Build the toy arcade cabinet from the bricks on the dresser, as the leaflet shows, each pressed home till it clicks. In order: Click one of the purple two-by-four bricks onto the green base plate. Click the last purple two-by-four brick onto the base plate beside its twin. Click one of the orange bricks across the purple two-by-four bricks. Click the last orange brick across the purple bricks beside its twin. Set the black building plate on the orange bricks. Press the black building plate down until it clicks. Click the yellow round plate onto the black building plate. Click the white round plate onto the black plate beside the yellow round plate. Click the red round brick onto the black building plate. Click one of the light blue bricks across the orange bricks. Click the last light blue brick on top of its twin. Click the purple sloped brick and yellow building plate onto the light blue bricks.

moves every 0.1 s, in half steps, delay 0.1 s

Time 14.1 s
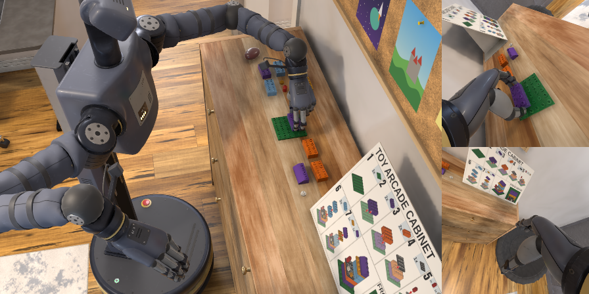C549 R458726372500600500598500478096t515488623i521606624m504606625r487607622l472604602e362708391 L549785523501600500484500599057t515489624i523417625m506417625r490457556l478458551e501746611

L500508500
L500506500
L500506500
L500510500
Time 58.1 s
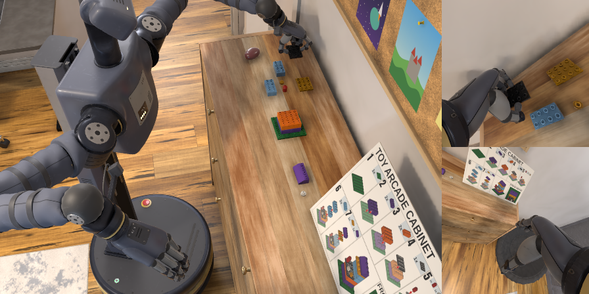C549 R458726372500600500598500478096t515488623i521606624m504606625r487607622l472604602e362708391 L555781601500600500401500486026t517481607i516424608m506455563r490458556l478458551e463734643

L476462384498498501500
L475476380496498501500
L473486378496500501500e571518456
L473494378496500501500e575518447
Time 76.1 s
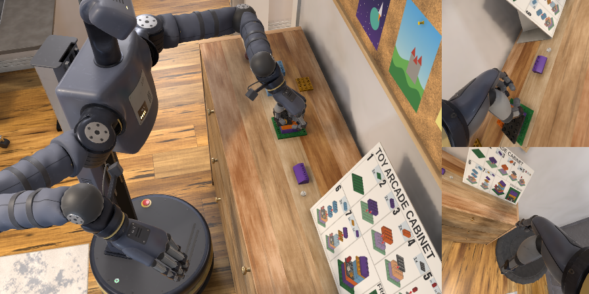C549 R458726372500600500598500478096t515488623i521606624m504606625r487607622l472604602e362708391 L542775502500600500415500553010t518471606i518435608m506457570r490460561l478460556e509740597

L519508379500516498500r500499503l500500502e526498391
L518516381498514500500r500500502
L519520385498514500500r500500502l501500501
L517528393499514498500l501500501
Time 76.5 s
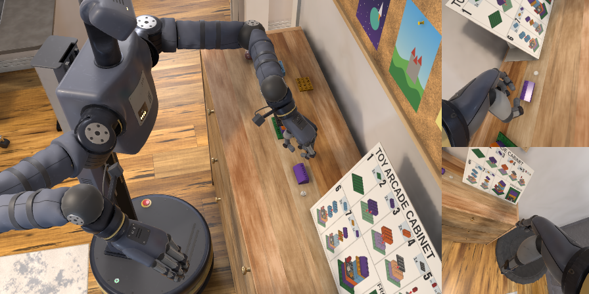C549 R458726372500600500598500478096t515488623i521606624m504606625r487607622l472604602e362708391 L546777476499600501422499562010t518471606i518435608m506457574r490460565l478460558e515740574

L514534405499512498500r500500501
L510538430498508500500l500501501
L508536454498506500500
L505530479
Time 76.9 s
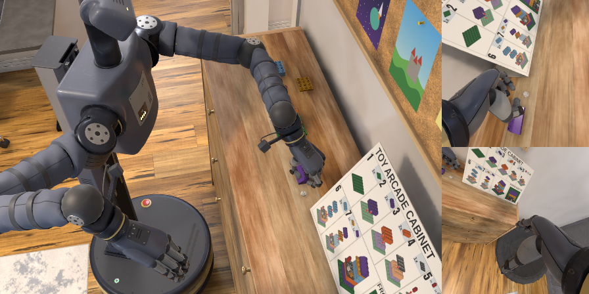C549 R458726371500600500598500478096t515488623i521606624m504606625r487607622l472604602e362708391 L549784458499600501427499568010t518471606i518435608m506457574r490460566l479461559e515743555

L502524492
L502516499
L500510500
L500506500
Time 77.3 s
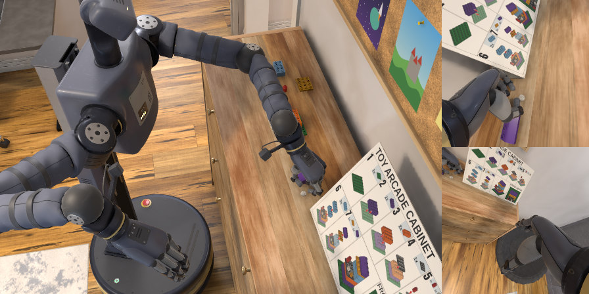C549 R458726372500600500598500478096t515488623i521606624m504606625r487607622l472604602e362708391 L549788456500600500427500569010t518471606i518435608m506457574r490460566l478461560e514746552

hold
hold
L500500502
Le501494502
hold
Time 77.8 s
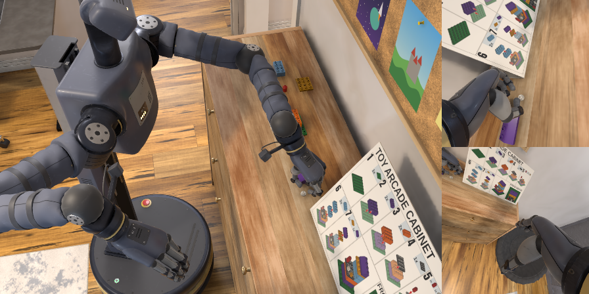C549 R458726372500600500598500478096t515488623i521606624m504606625r487607622l472604602e362708391 L549789456500600500427500569010t518471606i518435608m506457574r490460566l478461560e514746552

hold
hold
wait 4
L498506501
L496514501
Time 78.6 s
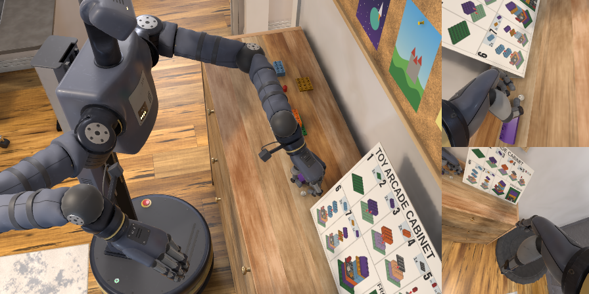C549 R458726372500600500598500478096t515488623i521606624m504606625r487607622l472604602e362708391 L549789456500600500427500569010t518471606i518435608m506457574r490460566l478461560e514745552

L496520501
L498520500
L500516500
L500512500
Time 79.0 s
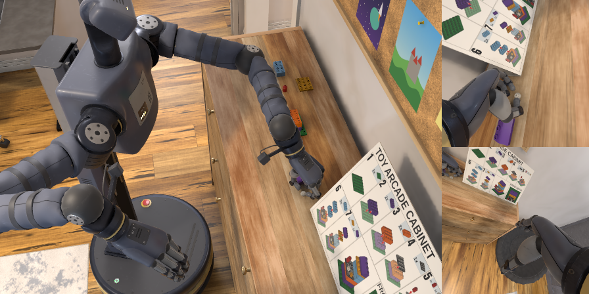C549 R458726372500600500598500478096t515488623i521606624m504606625r487607622l472604602e362708391 L549793456500600500427500569010t518471606i518435608m506457574r490460566l478461560e513747552

L500508500
hold
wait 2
Lt500495500i501505500
hold
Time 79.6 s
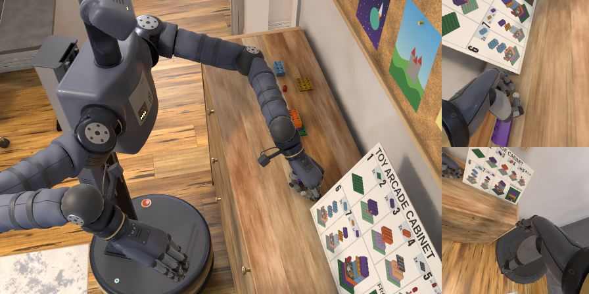C549 R458726372500600500598500478096t515488623i521606624m504606625r487607622l472604602e362708391 L549795456500600500427500569010t518471606i518435608m506457574r490460566l478461560e513748552

Li501505500
Li500505500
Lt500502500i500501500
Lt500500498i500503498r500500499l501500499
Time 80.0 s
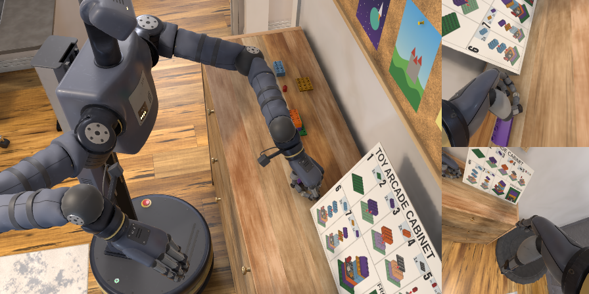C549 R458726372500600500598500478096t515488623i521606624m504606625r487607622l472604602e362708391 L549794456500600500427500569003t518467607i518441609m506457574r490460566l478461560e513748552

Lt500496497i501505496m500500497r500500497l501500497
Lt500492497i501508496
Lm500500497r500500497l501500497
Lm500500497r500500497l501499497
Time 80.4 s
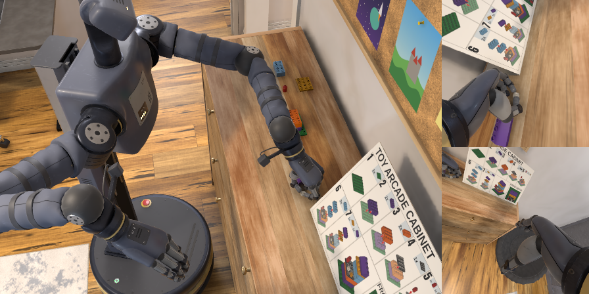C549 R458726372500600500598500478096t515488623i521606624m504606625r487607622l472604602e362708391 L549795456500600500427500569003t518467606i518441607m506457571r490460563l479461557e513748552

Lm500500497
Lt501492496m500500497r500500497l500500498
Lm500500497l500500498
L500492502m500500497r500499497l500500498
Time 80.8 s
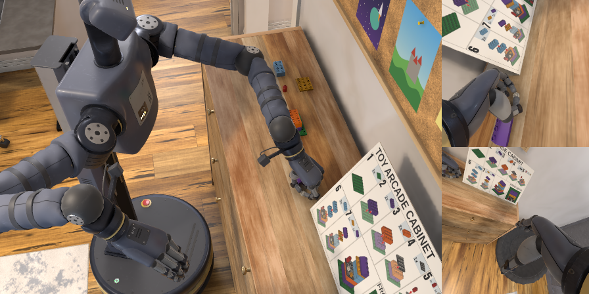C549 R458726372500600500598500478096t515488623i521606624m504606625r487607622l472604602e362708391 L549794456500600500427500569003t518467607i518441608m507457568r490460560l479460554e513748552

L500478502
L500458506500496500500m500499498l500499499
L497440518500490500500m500499498r499499499
L492436539500478500500e511462532
